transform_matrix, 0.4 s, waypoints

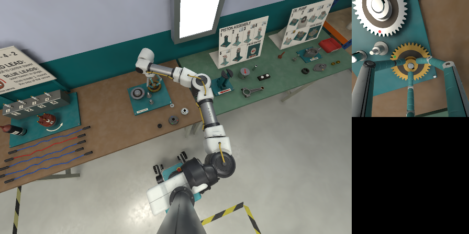R 747 -136 51, 2 -1 -100, 59 -81 2, 30, tips 0 -20 198, 19 11 199, -18 12 199. Base. Camera 114 -30 959, 32 -15 -93, -43 -90 0
matrix: 0.809 0.587 0.016 0.747 0.588 -0.809 -0.009 -0.136 0.008 0.017 -1.000 0.051; gripper: 0.030; thumb: 0.000 -0.020 0.198; index: 0.019 0.011 0.199; middle: -0.018 0.012 0.199
base: 0.000 0.000 0.000

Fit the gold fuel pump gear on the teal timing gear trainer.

matrix: 0.809 0.588 0.014 0.746 0.588 -0.809 -0.009 -0.136 0.006 0.016 -1.000 0.051; gripper: 0.037; thumb: 0.000 -0.024 0.198; index: 0.023 0.014 0.199; middle: -0.021 0.014 0.199
